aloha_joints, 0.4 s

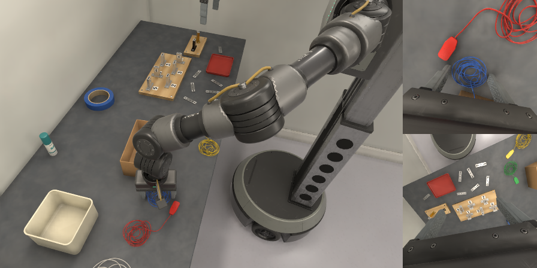R joints 128 -18 -125 76 -50 46 -171, 510 89 332, 0 0 -100, 0 100 0, 110. L joints 78 66 -116 65 -52 14 28, 442 638 13, 3 -8 -100, 91 41 0, 80. Torso joints 839. Camera 212 991 790, 20 -62 -76, -93 -37 6
[1.364, 1.159, -2.022, 1.137, -0.907, 0.251, 0.490, 0.73, 2.231, -0.320, -2.179, 1.322, -0.878, 0.796, -2.980, 1.00, 0.839]

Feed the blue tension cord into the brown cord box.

[1.359, 1.155, -2.023, 1.129, -0.903, 0.256, 0.489, 0.38, 2.230, -0.323, -2.181, 1.317, -0.878, 0.799, -2.981, 1.00, 0.839]
